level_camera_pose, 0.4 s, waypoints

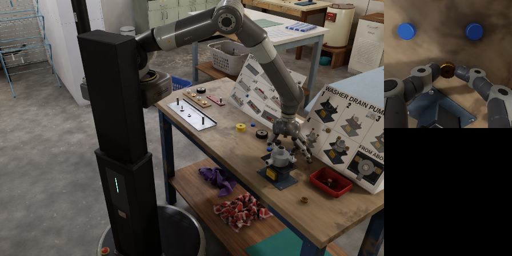R 375 834 1160, 0 100 0, 95 0 -30, 19, tips 0 -23 175, 30 111 167, 0 19 177, -30 112 167. Base. Camera 866, -1 51 86, 100 2 0
R594708540500600500595500470019t500500500i500500500m500500500r500500500 B500500500

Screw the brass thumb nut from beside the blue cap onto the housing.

R594700540500600500595500470004t500516494i500487508m500478491r500487508
